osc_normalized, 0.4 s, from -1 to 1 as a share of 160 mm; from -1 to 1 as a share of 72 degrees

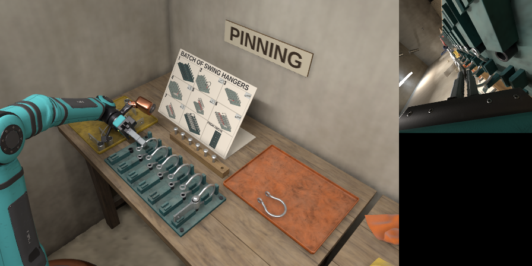R 572 233 81, 31 -91 -27, 31 37 -88, 8. Base. Camera 258 -609 900, 42 62 -66, 83 -56 0

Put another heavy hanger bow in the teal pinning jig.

[-0.003, 0.003, -0.003, 0.000, 0.000, 0.000, 0.59, 0.000, 0.000, 0.000]
